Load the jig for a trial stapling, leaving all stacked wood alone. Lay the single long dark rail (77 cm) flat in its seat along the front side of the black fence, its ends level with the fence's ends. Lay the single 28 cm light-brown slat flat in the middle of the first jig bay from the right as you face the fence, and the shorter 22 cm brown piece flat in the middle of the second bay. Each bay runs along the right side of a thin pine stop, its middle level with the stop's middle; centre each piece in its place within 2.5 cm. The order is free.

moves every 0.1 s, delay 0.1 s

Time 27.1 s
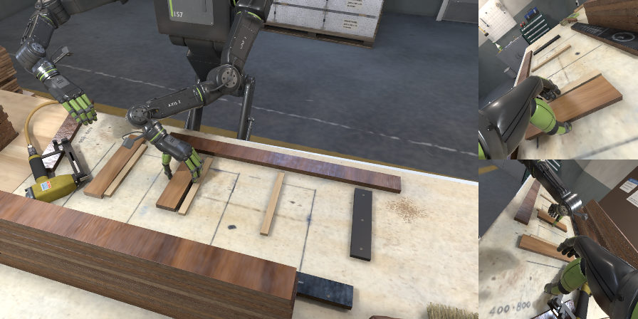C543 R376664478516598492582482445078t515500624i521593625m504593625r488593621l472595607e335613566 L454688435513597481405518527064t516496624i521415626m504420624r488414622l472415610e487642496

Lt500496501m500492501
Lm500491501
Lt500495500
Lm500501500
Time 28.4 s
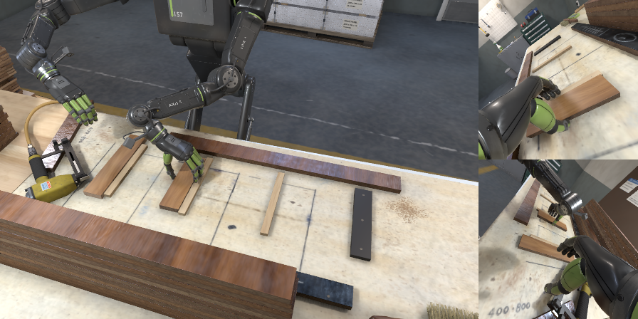C543 R376664478516598492582482445078t515500624i521593625m504593625r488593621l472595607e335613566 L455687435513597481405518527060t515490624i521415626m504415625r488414622l472415610e488642496

L500487504500501500500t500505501i500498500m500497500r500498500l500497500e486510518
L509487505500506500500t500509501i500495500m500495500r500496500l500494499e502517517
L520487507501513500500l500494499e521527518
L530492509501517500500t500504500e538529515
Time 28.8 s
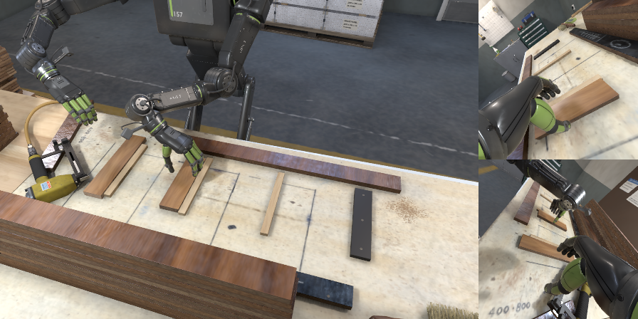C543 R376664478516598492582482445078t515500624i521593625m504593625r488593621l472595607e335613566 L455681436512597481406517531065t515493625i521413626m504413625r488412622l472411609e485647503

L532496509500518501500e546524511
L531498509501519501500
L530498510501518501500
L530498510501518501500l500498499
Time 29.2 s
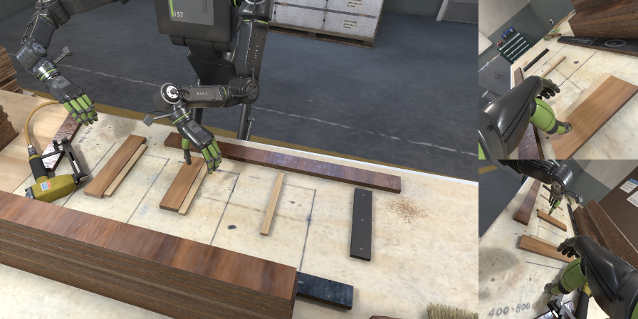C543 R376664478516598492582482445078t515500624i521593625m504593625r488593621l472595607e335613566 L469679440505598480419516557072t515497625i521410626m504410625r488410622l472410609e503658509

L531499510501518500500
L531499509501518500500
L530498509502518501500
L530498509502518501500
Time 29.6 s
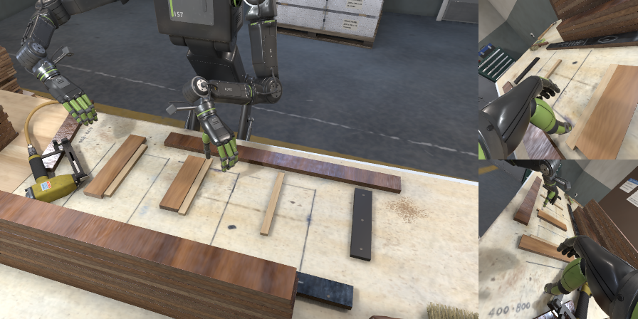C543 R376664478516598492582482445078t515500624i521593625m504593625r488593621l472595607e335613566 L481679444500598481438514577072t515497625i521410626m504410625r488410622l473411609e523662515

L530498509501518500500e550492513
L530498509501517500500
L530498509502517501500
L530498509502518501500
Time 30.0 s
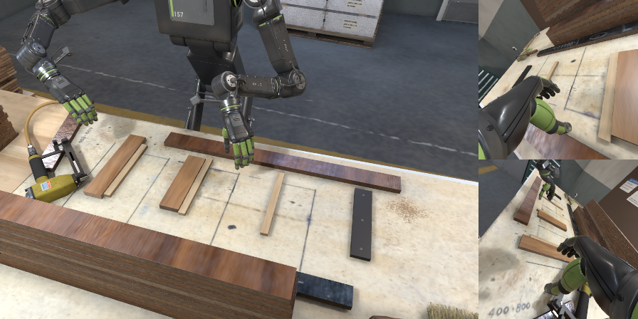C543 R376664478516598492582482445078t515500624i521593625m504593625r488593621l472595607e335613566 L493679448496599484457513589072t515497625i521410626m504410625r488410622l473411609e545659521

L530498509501518500500
L530498509501518500500
L529497509501518500500e548462515
L529497509501518500500
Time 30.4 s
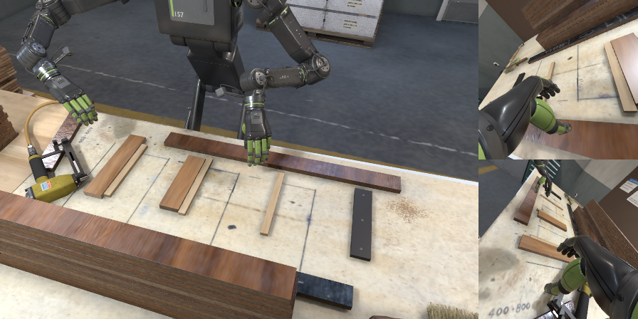C543 R376664478516598492582482445078t515500624i521593625m504593625r488593621l472595607e335613566 L507679452492599488487510599072t515497625i521410626m504410625r488410622l473411609e565649529

L529497509501517500500
L529498509501517500500
L528497508501518500500
L524497507501516500500
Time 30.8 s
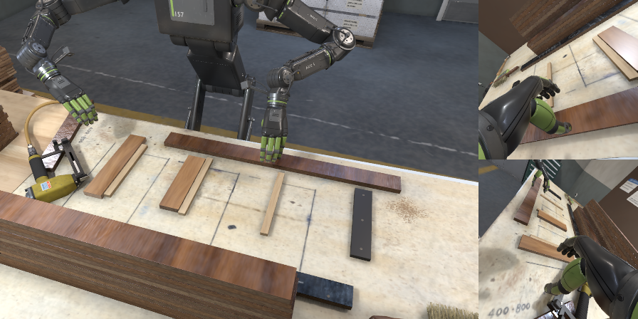C543 R376664478516598492582483445078t515500624i521593625m504593625r488593621l472595607e335613566 L520679456490599493513508599072t515497625i521410626m504410625r488410622l473411609e584629534

L520498506501513500500
L511498504500508500500e508468497
L504498501500503500500e502486496
L500499501
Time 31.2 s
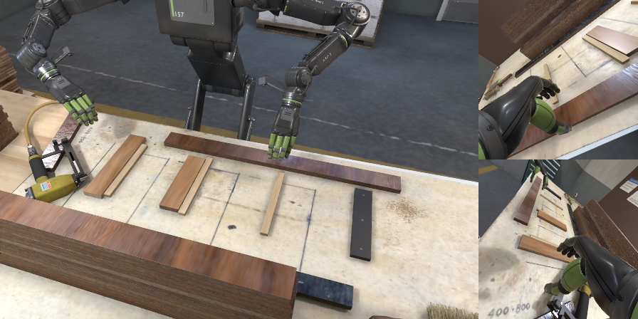C543 R376664478516598492582483445078t515500624i521593625m504593625r488593621l472595607e335613566 L527679458490599495529508595072t515497625i521410626m504410625r488410622l473411609e591609534

L500499501
hold
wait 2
L501500501
hold
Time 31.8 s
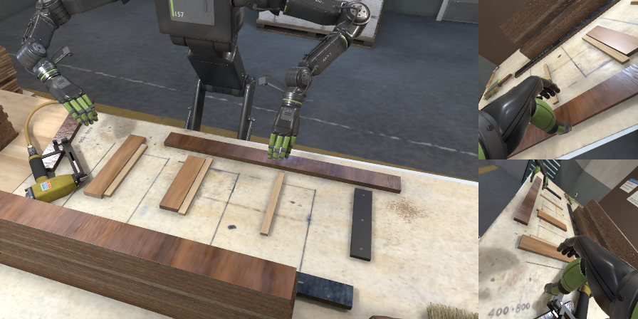C543 R376664478516598492582483445078t515500624i521593625m504593625r488593621l472595607e335613566 L527679458490599496529507595072t515497625i521410626m504410625r488410622l473411609e591608534

hold
hold
L503509503
L505518504
L505520503501499500500
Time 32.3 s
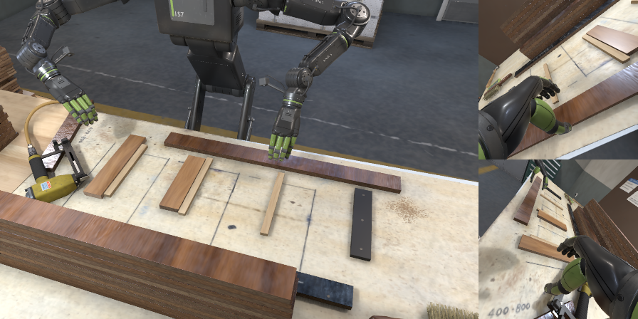C543 R376664478516598492582483445078t515500624i521593625m504593625r488593621l472595607e335613566 L528681458490599496529507595072t515497625i521410626m504410625r488410622l473411609e591609534

L503518502
L502516501
L501512501
L500506501
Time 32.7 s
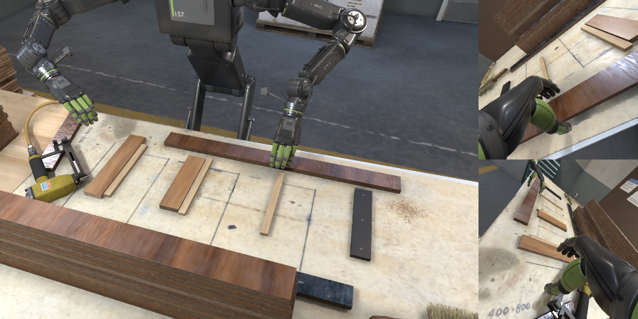C543 R376664478516598492582483445078t515500624i521593625m504593625r488593621l472595607e335613566 L529689459490599497528506596072t515497625i521410626m504410625r488410622l473411609e590615536

L500502501
hold
Lt500495500i500504500m500506500r500506500l499503500
Lt500489500i500510500m500512500r500512500l499509500
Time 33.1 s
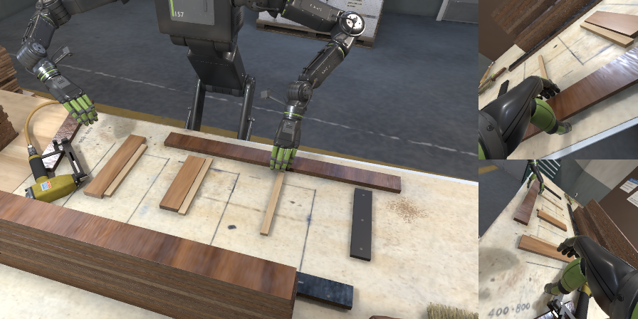C543 R376664478516598492582483445078t515500624i521593625m504593625r488593621l472595607e335613566 L529691459490599497529506596072t515497625i521410626m504410625r488410622l473411609e589617536

Lt500489500i500510500
Lt501500500i499500500m499500500r499500500l500501499
Lt501492500i499500500m500500499r500501500
Lt502476497i499508499m500504499r500503499
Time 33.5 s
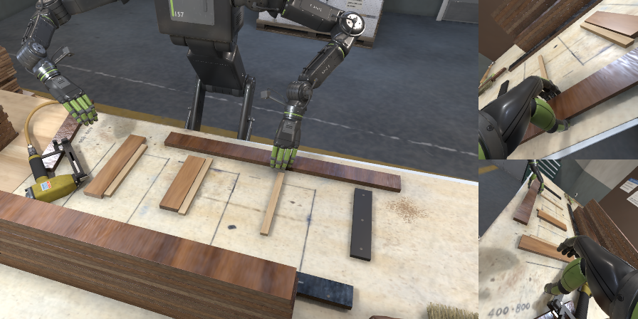C543 R376664478516598492582483445078t515500624i521593625m504593625r488593621l472595607e335613566 L529691459490599497529506596058t515491625i521418626m504418626r488418622l472420610e589617536

Lt503462491i500518498m500510498r500505499
Lr500506499
L500496500t503460488i500522496m500516497l500506500
L499486500t503462489
